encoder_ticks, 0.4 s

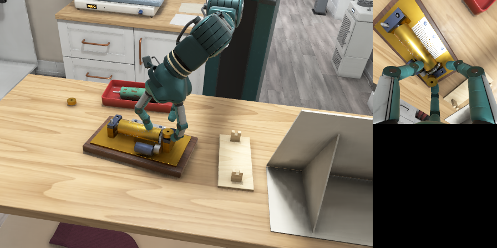R joints -11 38 66 -42 -92 -116, 590 19 85, -6 -8 -99, -49 87 -4, 57, tips 0 -36 153, 31 18 153, -34 20 153. Torso joints 732. Base. Camera 1190 301 576, -75 -29 -59, -40 92 6
1918,2481,2794,1576,1000,731,57,0,-36,153,31,18,153,-34,20,153,732,0,0,2048

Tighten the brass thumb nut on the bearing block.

1917,2533,2696,1567,1036,767,54,0,-36,152,30,17,152,-29,17,152,732,0,0,2048
